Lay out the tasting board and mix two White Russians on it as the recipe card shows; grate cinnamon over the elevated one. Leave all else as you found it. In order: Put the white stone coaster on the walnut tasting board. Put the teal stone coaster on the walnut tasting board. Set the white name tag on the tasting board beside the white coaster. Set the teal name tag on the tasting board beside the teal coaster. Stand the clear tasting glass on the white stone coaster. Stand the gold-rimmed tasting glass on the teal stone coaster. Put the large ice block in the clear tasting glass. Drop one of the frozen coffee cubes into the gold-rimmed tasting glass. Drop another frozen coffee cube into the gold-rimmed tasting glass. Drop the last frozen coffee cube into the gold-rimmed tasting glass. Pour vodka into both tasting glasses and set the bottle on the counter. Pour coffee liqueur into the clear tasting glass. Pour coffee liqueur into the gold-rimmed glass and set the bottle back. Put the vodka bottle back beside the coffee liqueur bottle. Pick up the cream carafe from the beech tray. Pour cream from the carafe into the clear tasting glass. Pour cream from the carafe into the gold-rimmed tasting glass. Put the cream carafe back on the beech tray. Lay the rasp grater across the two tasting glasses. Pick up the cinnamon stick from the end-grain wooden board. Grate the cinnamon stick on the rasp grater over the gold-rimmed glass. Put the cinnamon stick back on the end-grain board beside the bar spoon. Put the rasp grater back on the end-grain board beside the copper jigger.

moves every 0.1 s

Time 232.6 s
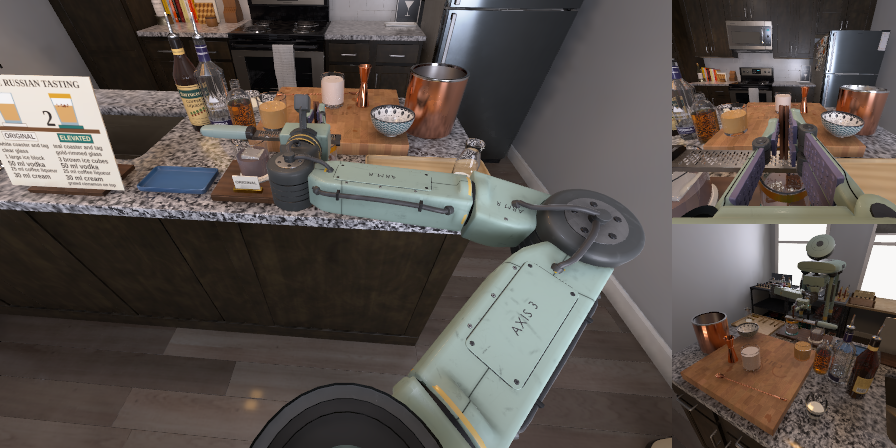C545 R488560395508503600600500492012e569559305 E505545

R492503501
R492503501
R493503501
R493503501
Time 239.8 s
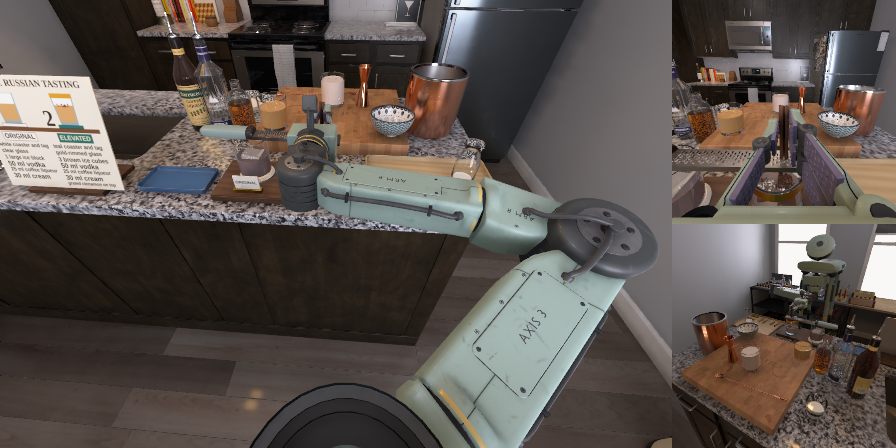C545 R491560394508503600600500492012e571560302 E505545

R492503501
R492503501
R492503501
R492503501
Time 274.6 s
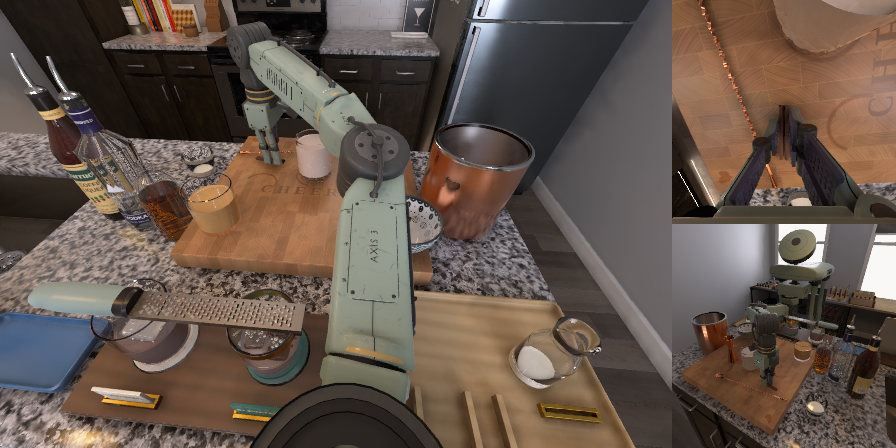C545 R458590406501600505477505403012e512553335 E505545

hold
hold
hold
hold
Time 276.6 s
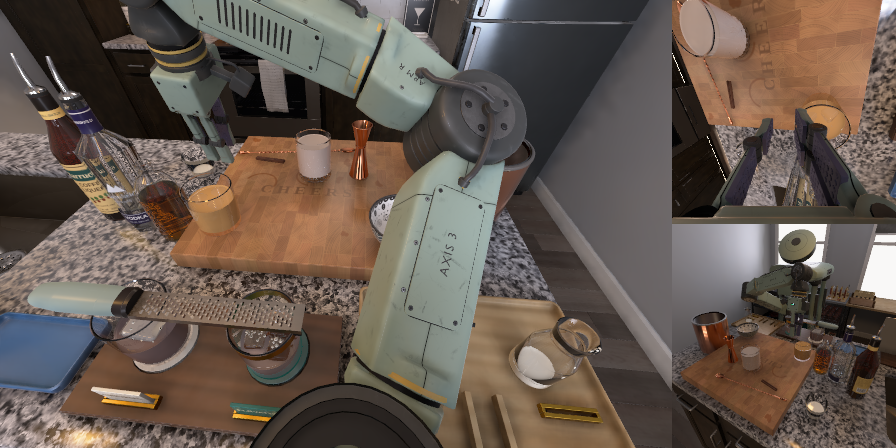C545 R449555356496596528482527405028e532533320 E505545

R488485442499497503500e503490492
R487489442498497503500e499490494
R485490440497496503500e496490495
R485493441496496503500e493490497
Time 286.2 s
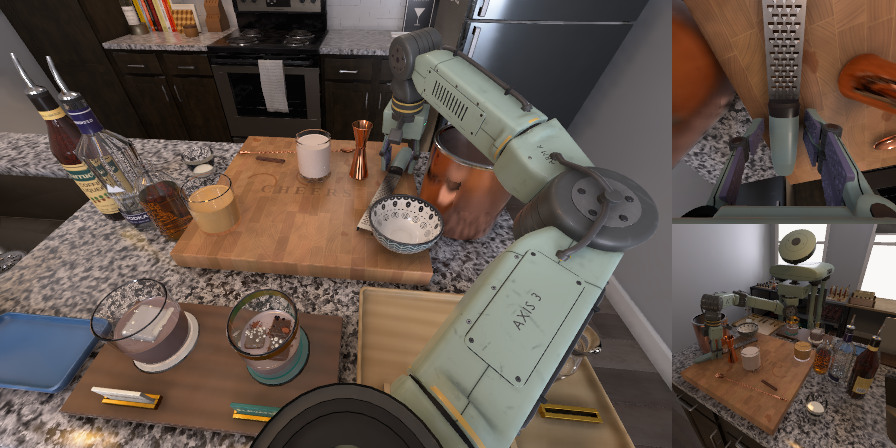C545 R538589396507599515409500542051e566551305 E505545

R500495500
R499485499
R499475499501500500500
R498467496502500499500
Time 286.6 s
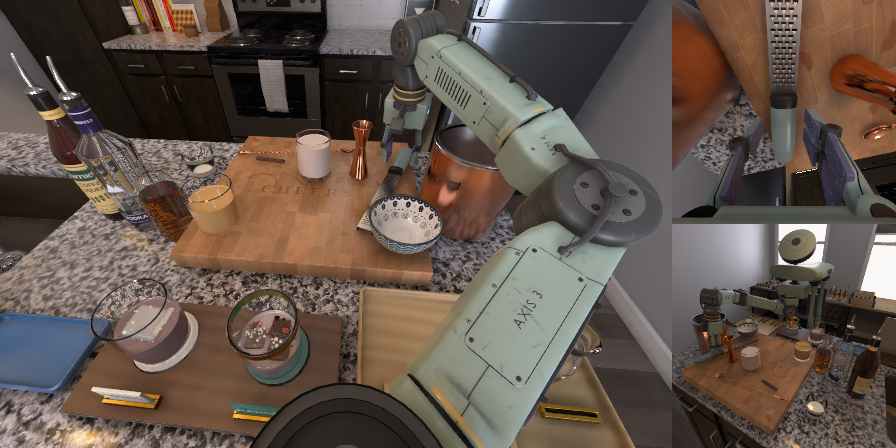C545 R538582395507598516409500542051e565549305 E505545

R497463493504500498500e497479492
R494461488507500497500e502478485
R492460482509500496500e505477480
R490459479510500495500e506478476
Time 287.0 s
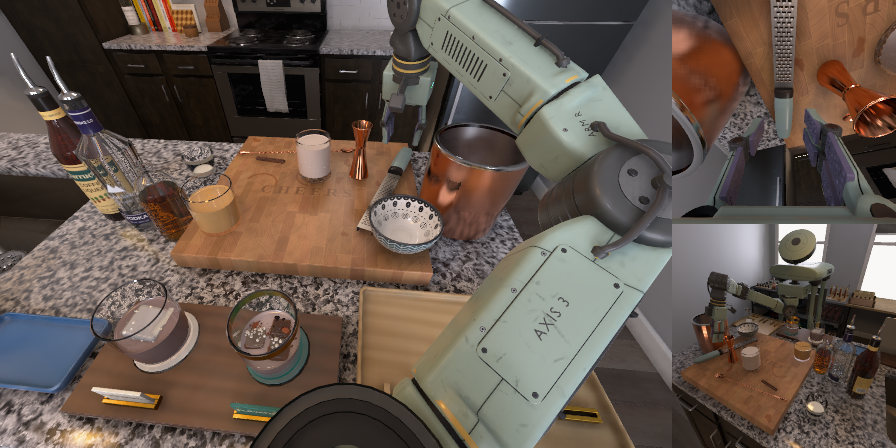C545 R535565389512596527409500542051e566540299 E505545

R490459478511500494500e505478475
R492468483509500496500e503484481
R494477488506500497500
R497489494
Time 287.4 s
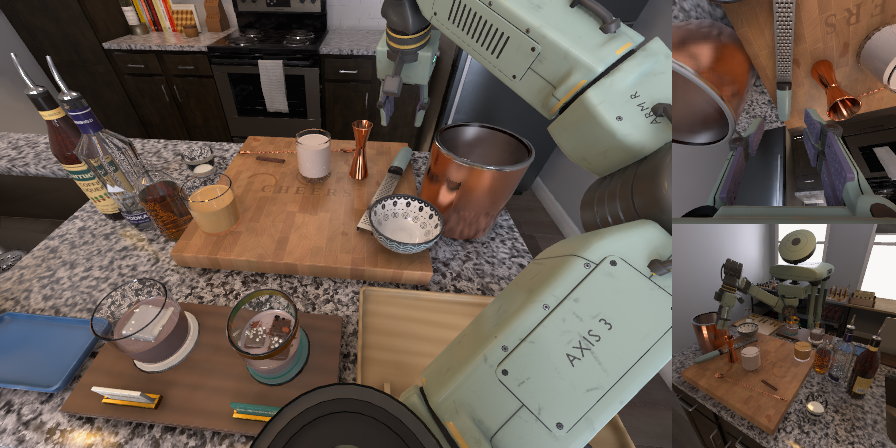C545 R532553383518591538409500542051e567533291 E505545

R499496498501500499500
R500499500
hold
hold
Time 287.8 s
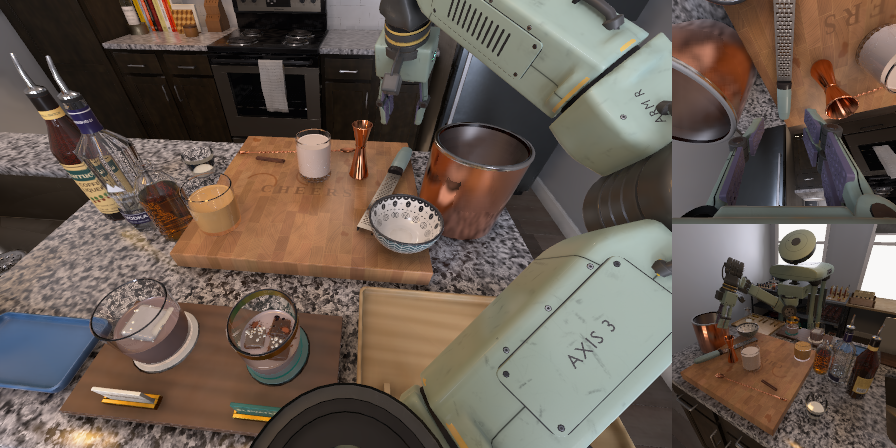C545 R531552383518591538409501542051e567532290 E505545

hold
hold
hold
hold
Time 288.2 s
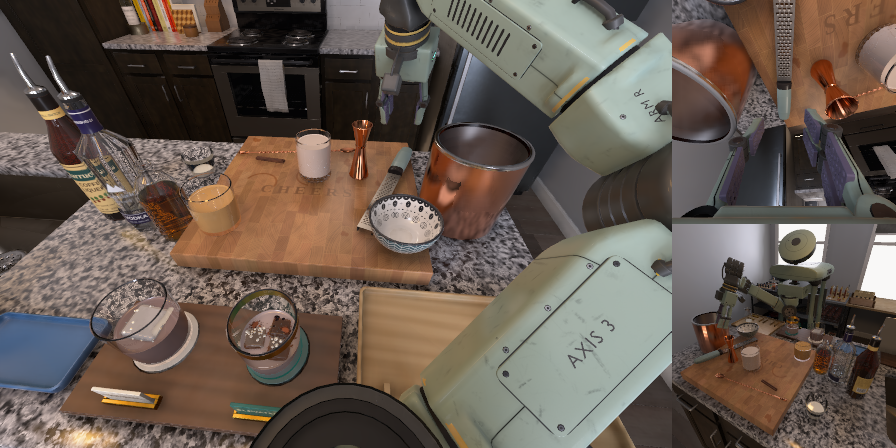C545 R531552383518591538409501542051e567532290 E505545

hold
hold
hold
hold
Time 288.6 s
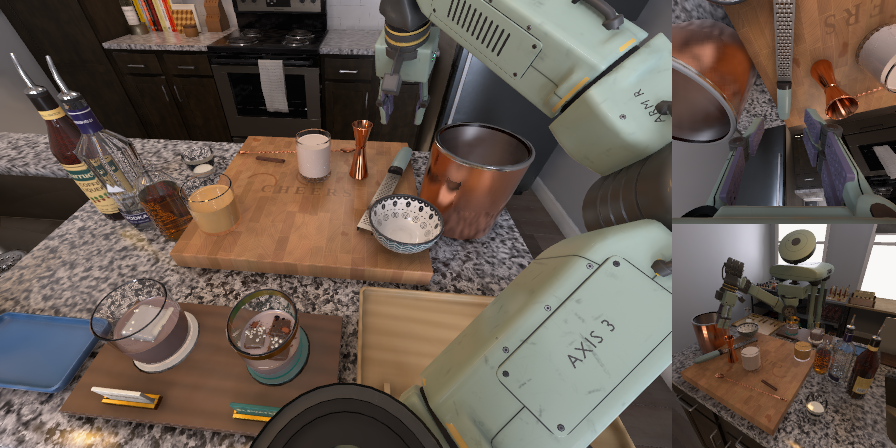C545 R532552383518591538409501542051e567532290 E505545

hold
hold
hold
hold
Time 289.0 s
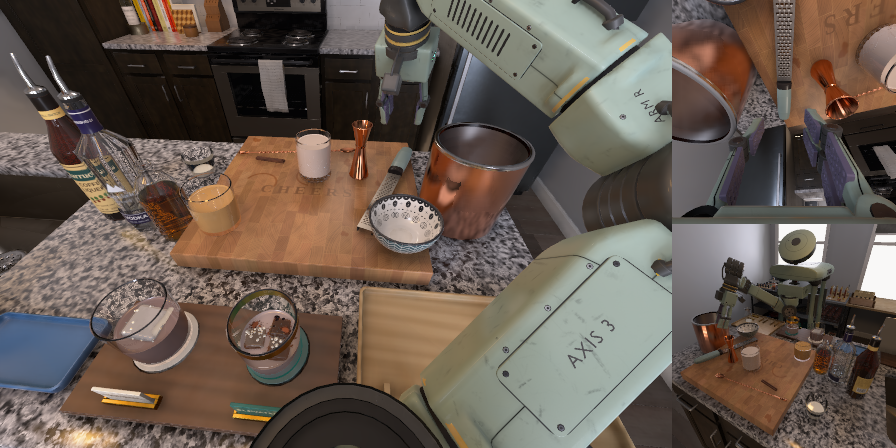C545 R532552383518591538409501542051e567532290 E505545

done
